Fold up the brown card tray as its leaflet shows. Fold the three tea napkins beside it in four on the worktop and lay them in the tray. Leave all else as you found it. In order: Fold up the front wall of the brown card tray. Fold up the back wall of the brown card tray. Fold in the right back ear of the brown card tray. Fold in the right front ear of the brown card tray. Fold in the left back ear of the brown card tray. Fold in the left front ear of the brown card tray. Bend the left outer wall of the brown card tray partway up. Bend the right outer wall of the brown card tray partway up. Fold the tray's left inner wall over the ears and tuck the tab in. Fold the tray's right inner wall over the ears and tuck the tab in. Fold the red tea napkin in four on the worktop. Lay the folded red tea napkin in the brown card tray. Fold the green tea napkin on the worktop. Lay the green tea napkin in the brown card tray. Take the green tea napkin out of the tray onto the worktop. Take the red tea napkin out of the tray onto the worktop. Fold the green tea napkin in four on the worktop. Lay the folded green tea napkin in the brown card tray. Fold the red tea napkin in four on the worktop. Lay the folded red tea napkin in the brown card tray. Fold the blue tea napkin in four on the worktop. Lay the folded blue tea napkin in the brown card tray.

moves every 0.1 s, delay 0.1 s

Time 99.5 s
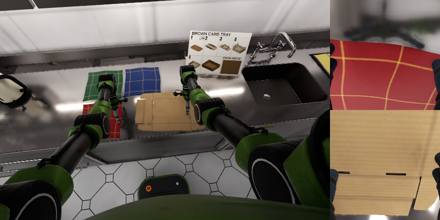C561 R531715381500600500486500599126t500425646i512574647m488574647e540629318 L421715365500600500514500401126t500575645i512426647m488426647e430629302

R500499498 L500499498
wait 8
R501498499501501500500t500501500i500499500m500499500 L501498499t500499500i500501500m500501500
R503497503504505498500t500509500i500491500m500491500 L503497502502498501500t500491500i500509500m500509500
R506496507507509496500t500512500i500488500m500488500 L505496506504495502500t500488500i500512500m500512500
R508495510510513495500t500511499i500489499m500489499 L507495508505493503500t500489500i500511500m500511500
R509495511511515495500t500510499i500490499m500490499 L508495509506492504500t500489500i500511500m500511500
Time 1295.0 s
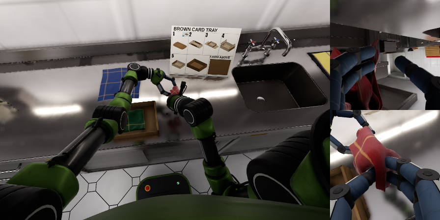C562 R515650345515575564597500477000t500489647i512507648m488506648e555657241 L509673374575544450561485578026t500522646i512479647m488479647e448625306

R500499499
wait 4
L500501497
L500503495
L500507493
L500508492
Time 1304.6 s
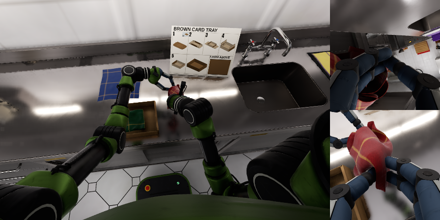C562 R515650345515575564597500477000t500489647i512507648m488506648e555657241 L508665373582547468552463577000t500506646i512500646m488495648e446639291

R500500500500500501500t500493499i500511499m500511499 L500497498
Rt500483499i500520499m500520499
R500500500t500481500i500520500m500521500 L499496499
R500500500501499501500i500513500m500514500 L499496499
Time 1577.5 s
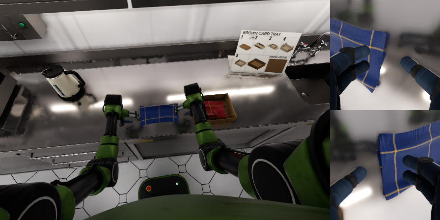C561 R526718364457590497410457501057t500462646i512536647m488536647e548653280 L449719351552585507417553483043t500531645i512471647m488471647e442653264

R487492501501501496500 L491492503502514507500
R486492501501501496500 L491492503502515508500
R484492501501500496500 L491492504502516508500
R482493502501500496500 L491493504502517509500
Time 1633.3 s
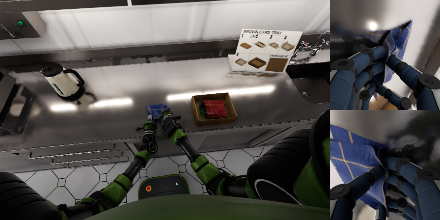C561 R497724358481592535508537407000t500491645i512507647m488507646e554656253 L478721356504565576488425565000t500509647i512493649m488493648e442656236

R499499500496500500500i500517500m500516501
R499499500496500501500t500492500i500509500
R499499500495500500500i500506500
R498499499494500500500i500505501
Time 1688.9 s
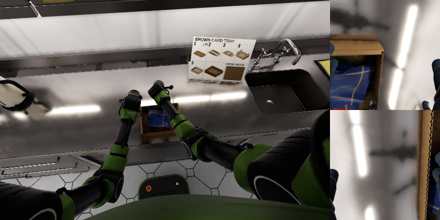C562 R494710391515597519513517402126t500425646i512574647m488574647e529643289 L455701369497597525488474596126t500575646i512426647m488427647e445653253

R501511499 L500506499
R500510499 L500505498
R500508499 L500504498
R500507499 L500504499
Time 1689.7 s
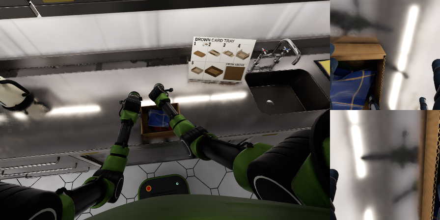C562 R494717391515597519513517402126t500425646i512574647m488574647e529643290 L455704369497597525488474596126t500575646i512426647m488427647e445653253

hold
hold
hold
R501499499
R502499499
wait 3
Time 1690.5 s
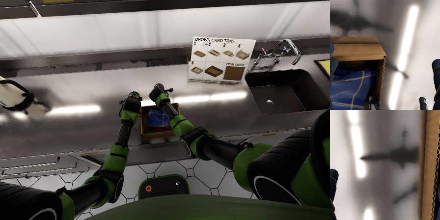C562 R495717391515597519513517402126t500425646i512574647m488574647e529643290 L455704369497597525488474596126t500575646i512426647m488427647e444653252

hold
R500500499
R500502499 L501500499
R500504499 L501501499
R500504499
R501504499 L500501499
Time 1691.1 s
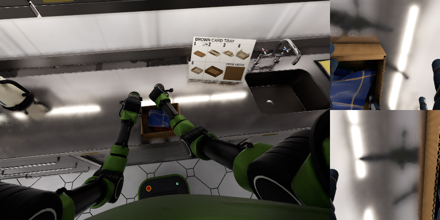C562 R495718391515597519513517402126t500425646i512574647m488574647e529642290 L455704369497597525488474596126t500575646i512426647m488427647e444653253

R501503499
R501503499 L500501499
R500502499
R500502499
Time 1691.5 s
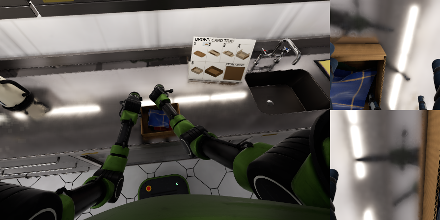C562 R495719391515597519513517402126t500425646i512574647m488574647e528642291 L455705369497597525488474596126t500575646i512426647m488427647e444653252

hold
hold
hold
hold
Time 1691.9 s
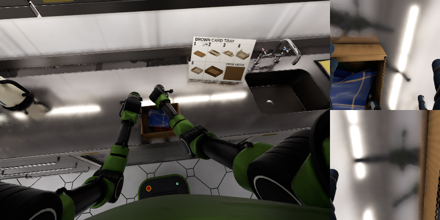C562 R495720391515597519513517402126t500425646i512574647m488574647e528642291 L455705369497597525488474596126t500575646i512426647m488427647e445653253

R501500499 L500500499
R501501499 L500501499
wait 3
R502500499
R504500499 Lm500499500
R505500498
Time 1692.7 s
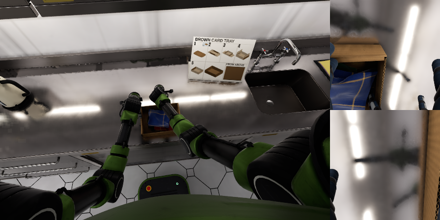C562 R495720392515597519513517402126t500425646i512574647m488574647e528642291 L455705369497597525488475596126t500575646i512426647m488427647e444653253

R506500498501500499500
R507500498 Lm500499499
R508500498
R508500498
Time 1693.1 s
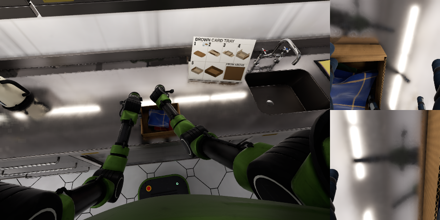C562 R496720391515597519513517402126t500425646i512574647m488574647e529642291 L455705369497597525488475596126t500575646i512426647m488426647e445653253

R508500498
R507500498
R507500499
R506500499
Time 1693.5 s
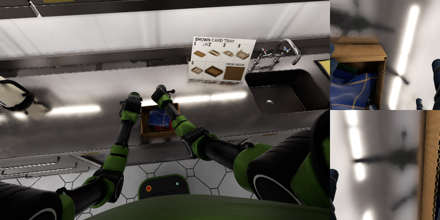C562 R498720391515597519513517402126t500425646i512574647m488574647e530643290 L455706369497597525488475596126t500575646i512426647m488426646e445653253

R506500499
R505500498m500499500
hold
hold
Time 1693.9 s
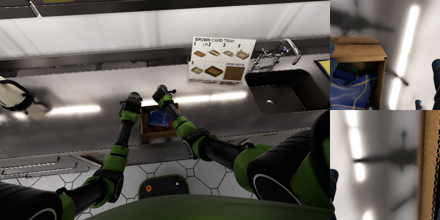C562 R500720391515597519513517402126t500425646i512574647m488574647e531644289 L455706369497597525488475596126t500575646i512426647m488426646e445653253

Lm500499500
R501500499
Lm500499500
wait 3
R501499499
R501498499
R501497499
R500496500
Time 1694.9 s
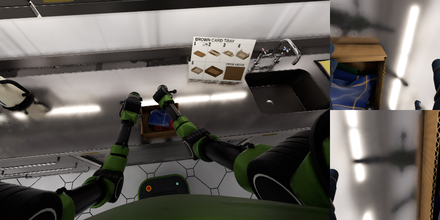C562 R500720391515597519513517402126t500425646i512574647m488574646e531644289 L455705369497597525488475596126t500575646i512426647m488426647e445653253

R500495500
R500494501
R500493501
R500491502
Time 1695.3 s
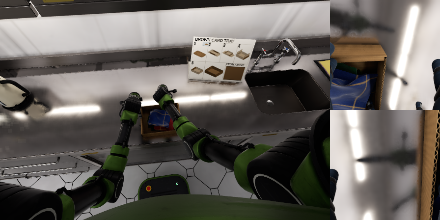C562 R500719391515597519513517402126t500425646i512574647m488574646e531644288 L455705369497597525488475596126t500575646i512426647m488426647e444653253

R500489502 L501499499
R500485501 L501497499
R500482499 L501495499
R500478499 L500492499m500501500
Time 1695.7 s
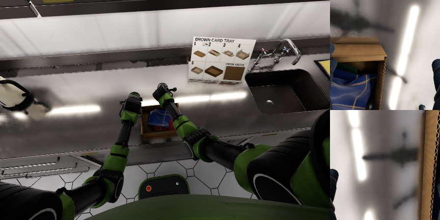C562 R500715392515597519513517402126t500425646i512574647m488574646e532644288 L455705369497597525488475596126t500575646i512426647m488425647e445653253

R500476499 L500489499
R500474499500500501500 L500487499
R501474498 L500485499
R502474496500500504500 L502485497
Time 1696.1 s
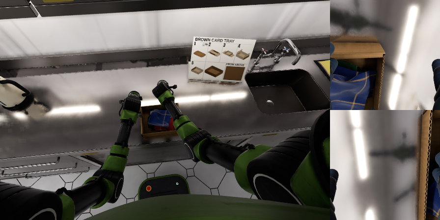C562 R500708392515597520513518402126t500425646i512574647m488574646e532645287 L455702369497597525488474596126t500575646i512426647m488427647e444653253

R503475493500499505500 L504485495
R504475489500499507500 L507485492
R505476485500498508500 L510484490500500499500
R506478481500498508500 L512484488
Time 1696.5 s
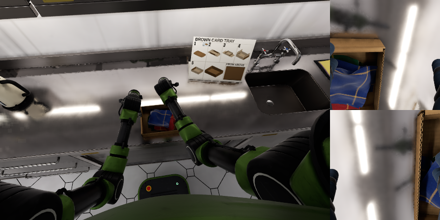C561 R505700394509598520513518403126t500425646i512574647m488574646e539646288 L461697372497597525488474596126t500575646i512426647m488427647e450652255

R506479479500499507500 L514484487
R507481478501499506500 L514485486501500499500
R507482478501499506500 L515486486
R506483478500499506500 L514487486
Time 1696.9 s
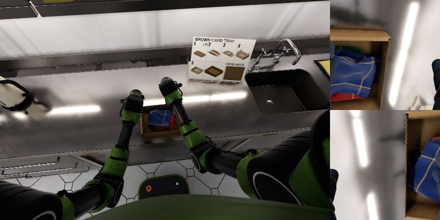C562 R502694384502598520513520403126t500425646i512574647m488574646e538649278 L460693364498597526488474596126t500575646i512426647m488427647e445653249

R506484479500499505500 L514487487500500499500
R506486479500499505500 L514487487
R506487481500499504500 L513489487
R505491485500500503500 L509491490
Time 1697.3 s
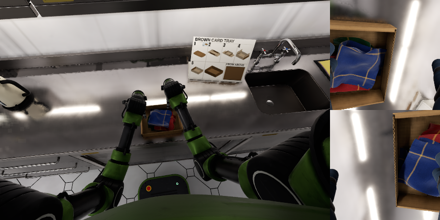C562 R504690378496598521512521403126t500425646i512574647m488574646e542652271 L465689361499596526487474596126t500575646i512426647m488427647e445654247

R503494491 L505495494
hold
hold
hold
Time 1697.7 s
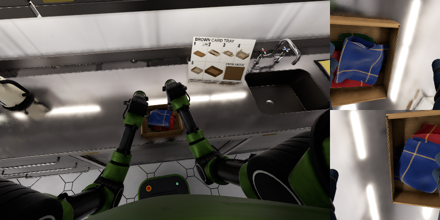C562 R505688375494598521512521403126t500425646i512574647m488574646e543652268 L466688359499597526487474596126t500575646i512426647m488427647e444654246

hold
R504496496501501500500 L497496496501499500500
R508493493502502500500 L493492493502497500500
R511490490503504500500 L489489490502496500500
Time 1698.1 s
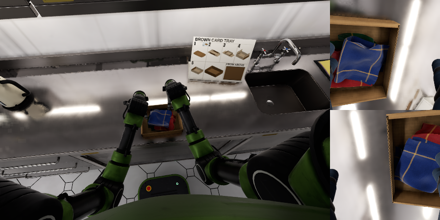C562 R505687375494598521512521403126t500425646i512574647m488574646e543652268 L466687358499596526487474596126t500575646i512426647m488427647e445654245

R513489488503504501500 L488487489502495500500
R514487487503505501500 L486487488502495500500
R516487487503505501500 L485486487503494500500
R519486486504506500500 L483485486503494500500
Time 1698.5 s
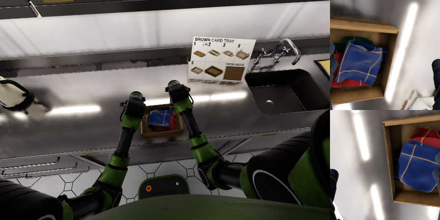C562 R509684372494597524507525403126t500425646i512574647m488574646e545653264 L462684356498596528482472594126t500575646i512426647m488427647e444654242

R521485485504507500500 L482485484503493500500
R522485483505507500500 L480484483503493500500
R524484483505507501500 L478484482503492500500
R526485482505508501500 L477484481504492500500
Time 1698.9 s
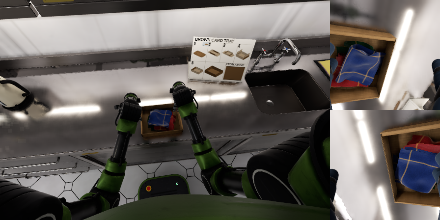C562 R516680367496596529500529404126t500425646i512574647m488574646e548654257 L456679351496595531475469592126t500575646i512426647m488427647e442654237

R527485482505508501500 L475485480504491501500
R528486482505509500500 L475486479504491501500
R528486482505509500500 L474487479503491501500
R529487482504509500500 L474487479503492501500
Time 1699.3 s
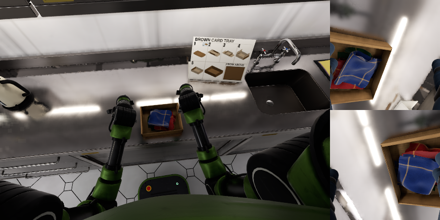C562 R524675362498594534492534406126t500425646i512574647m488574646e551654250 L449674346493593535467465588126t500575646i512426647m488427647e440654231

R529487483504508500500 L474488480503492501500
R527488484503508499500 L475489481503493501500
R526489485503507499500 L477490481503493501500
R525491486503507499500 L479492482503493501500
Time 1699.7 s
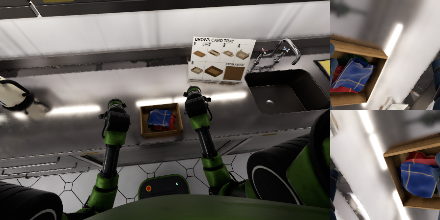C562 R533671358501592538483538409126t500425646i512574647m488574646e553654243 L441671340489592537460462583126t500575646i512426647m488427647e439654225

R523492487503507500500 L480493483503494501500
R522493488503506500500 L482494485502494501500
R520494489502506500500 L482494486502495501500
R519495490502505500500 L484495487502495501500
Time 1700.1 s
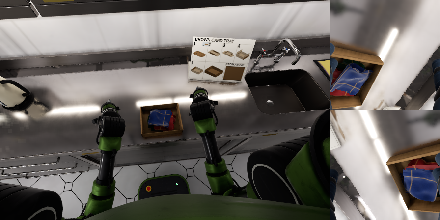C561 R540669354504591541477541412126t500425646i512574647m488574646e554653237 L434669335486591539455459579126t500575646i512426647m488427647e439653219

R517496491502505500500 L485496487502496501500
R512497494
L494499494
hold
